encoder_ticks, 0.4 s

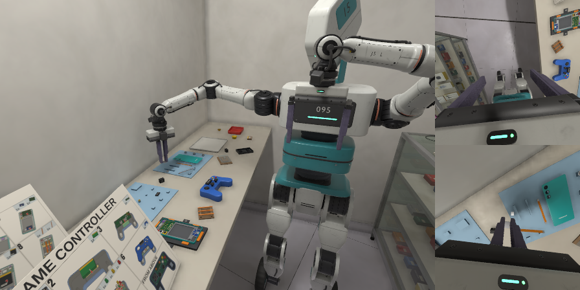R joints 72 111 -88 81 -82 77 -87, 205 -705 82, -1 -1 -100, -84 54 0, 15. L joints 125 10 -89 87 124 -98 80, 373 -15 348, 0 0 -100, 0 -100 0, 128. Torso joints 404. Base. Camera 1087 -6 611, -84 -38 -38, -41 91 -1
2866,3305,1052,2971,1117,2923,1054,15,3469,2156,1030,3034,3461,936,2955,128,404,0,0,2048

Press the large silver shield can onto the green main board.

2838,3207,1122,3035,1078,2948,1364,13,3469,2156,1030,3034,3461,936,2955,128,404,0,0,2048
